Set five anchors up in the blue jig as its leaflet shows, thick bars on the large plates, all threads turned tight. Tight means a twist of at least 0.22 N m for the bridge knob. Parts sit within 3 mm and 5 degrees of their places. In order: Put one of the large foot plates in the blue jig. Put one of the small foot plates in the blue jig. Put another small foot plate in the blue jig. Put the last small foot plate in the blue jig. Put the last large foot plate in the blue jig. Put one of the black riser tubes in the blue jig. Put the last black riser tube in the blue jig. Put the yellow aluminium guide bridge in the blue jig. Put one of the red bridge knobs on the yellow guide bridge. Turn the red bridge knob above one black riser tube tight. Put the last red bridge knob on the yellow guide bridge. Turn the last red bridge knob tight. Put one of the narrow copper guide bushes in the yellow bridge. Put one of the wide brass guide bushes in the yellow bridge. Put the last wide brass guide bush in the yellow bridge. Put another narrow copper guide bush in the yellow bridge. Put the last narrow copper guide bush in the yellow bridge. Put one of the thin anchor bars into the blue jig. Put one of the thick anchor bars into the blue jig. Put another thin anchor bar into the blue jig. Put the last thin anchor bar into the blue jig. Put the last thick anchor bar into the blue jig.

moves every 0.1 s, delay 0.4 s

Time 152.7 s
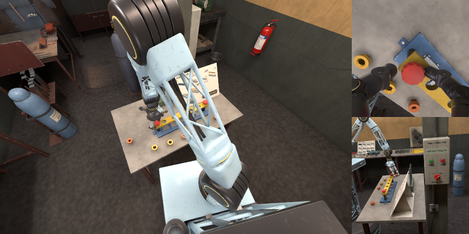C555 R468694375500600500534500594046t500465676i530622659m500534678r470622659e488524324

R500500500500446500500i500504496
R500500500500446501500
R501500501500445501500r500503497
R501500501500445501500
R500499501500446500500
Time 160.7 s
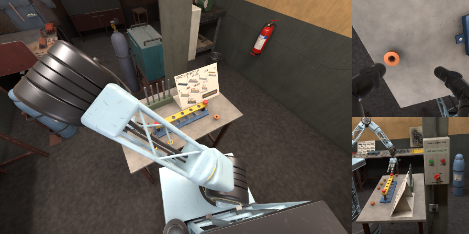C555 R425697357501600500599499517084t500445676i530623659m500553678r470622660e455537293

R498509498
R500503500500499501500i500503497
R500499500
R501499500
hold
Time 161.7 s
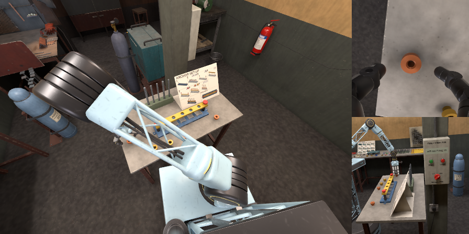C555 R415711353500600501579499561084t500445676i530622659m500553678r470622660e450545300

R500512500t500512500m500488500
R500511500t500512500m500488500
Rt500512500m500488500
Rt500512500m500488500
R501500500t500508500m500498500
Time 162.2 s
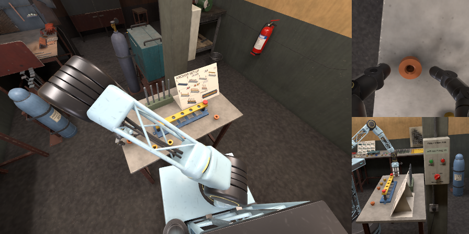C555 R415716353500600501579499561064t500455676i530621660m500542678r470621661e448548302

Rt500506498i500502498m500490497r500503498
Rt500514495i500499501m500475491r500499500
Rt500523491i500495504m500461483r500496504
Rt500524491i500493506m500460482r500492506
Rt500527490i500492506m500459481r500492506
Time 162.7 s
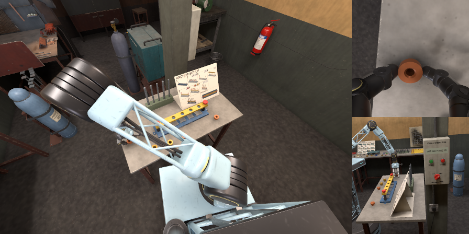C555 R415718353500600501579499561038t500468676i530621660m500530679r470621661e447550304

R500497500i500492506r500492506
R502488501499499500500i500493505r500492505
R504476502500497500500i500494504r500492505
R512463506500491500500i500498501r500492505
R520454509500484500500i500499501r500492505
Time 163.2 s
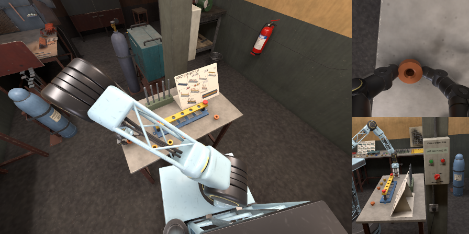C555 R416719353500600501579499561034t500470675i530613666m500527677r470614666e447550304

R528451513500478500500i500498501r500492504
R533451515500474500500
R538456518499472500500
R543463521499471500500i500497501r500496502
R549472523500470499500
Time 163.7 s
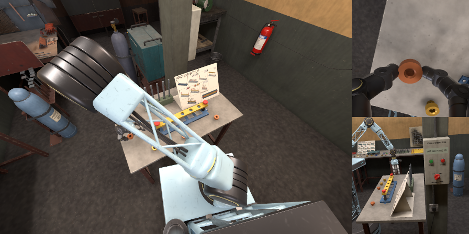C555 R422702356500600501567500574034t500470675i530608670m500527678r470602673e456539303

R552478524500469499500i500496502r500497501
R552485524499470500500i500495503
R552490525499472500500
R552497524500474499500
R550501523500476499500
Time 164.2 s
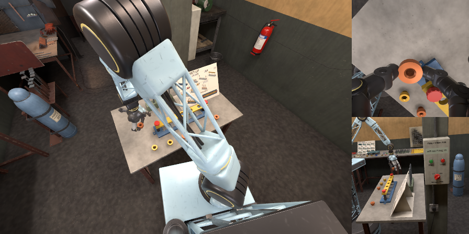C555 R445682366500600501519499598034t500470675i530602673m500527678r470595676e481521308

R544510520500479500500
R537518517500483500500
R525521511500488500500
R512520506500493500500
R505513502
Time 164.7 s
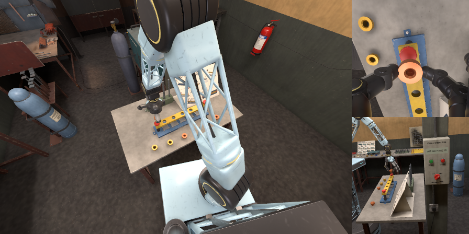C555 R473680379500600500469500595034t500470675i530598676m500527678r470594676e501515320

R501505500
hold
hold
R499503500
R497507499500499500500
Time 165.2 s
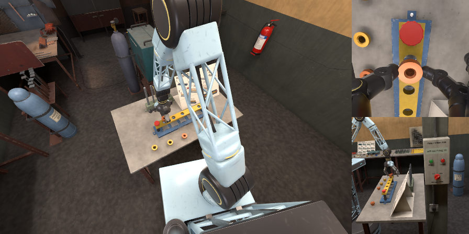C555 R482689383500600500454500589034t500470675i530598676m500527678r470594676e506520331

R498507499
R499505500
R500505500
R500507500
R500509500
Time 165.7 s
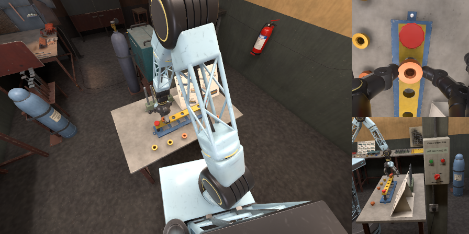C555 R481692382500600500454500589034t500470675i530598676m500527678r470594676e505521332

R500509500
R500506500
R501502499
hold
hold
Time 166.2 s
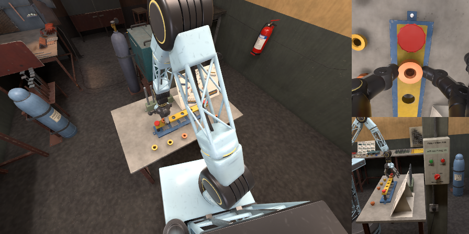C555 R481696382500600500454500589034t500470675i530598676m500527677r470594676e503523335

Rt500514496m500479493
Rt500501500m500499500
Rt500499500m500501500
R500499499
R500491499t500499500m500499500
R499482497t500499500m500499500
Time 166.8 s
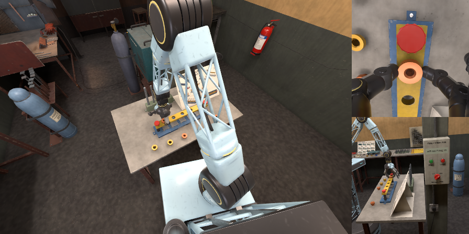C555 R481696383500600501454499589034t500470675i530598676m500527677r470594676e503524336

R496474489500499500500t500495500i500502499m500504500r500502499
R492472479500498500500t500491500i500514492m500509500r500515492e501480468
R487476467500497500500t500488500i500515491m500512500r500520489e498481465
R483484457500496499500t500487500i500514491m500513500e497484466
R481493451500496499500t500487500i500510493m500512500r500514490e494489471
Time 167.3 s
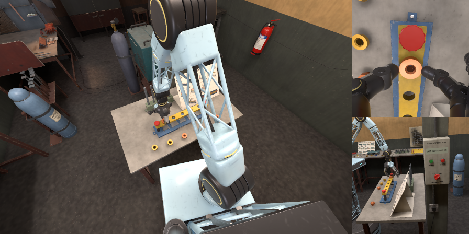C555 R480691381500600500454500589038t500468675i530598676m500529678r470594676e504521333

R480501449499495500500t500487500i500510492m500512500r500512491e490493476
R480510451499495500500i500509492m500509500r500510492e485499484
R482519456500495500500i500507493
R486531464499495500500i500505496
R490541473499495500500
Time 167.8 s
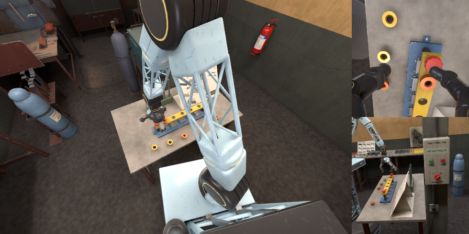C555 R473682363500600501449499586066t500454676i530614666m500544678r470614665e503512316

R494545484499496500500r500501499
R496542490500497501500
R499532495
R500521498
R500510500i500501499
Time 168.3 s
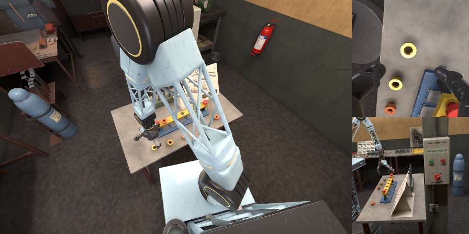C555 R464698341501600500440500580084t500445676i530625656m500552678r470624657e490517314

hold
R501500500500500500500
hold
R500501501t500502500m500498500
R500504501t500506500m500495500
